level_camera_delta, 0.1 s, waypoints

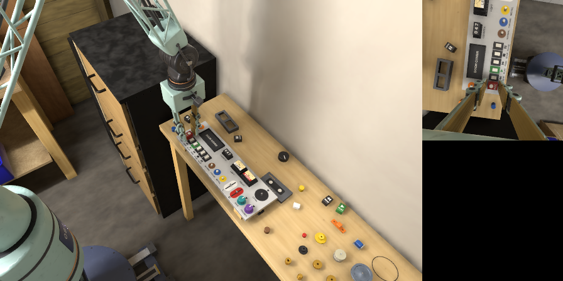R -103 878 757, 1 100 0, -82 0 -58, 37. Base. Camera 947, -2 78 63, 100 2 0

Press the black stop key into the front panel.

R497471533499547500504
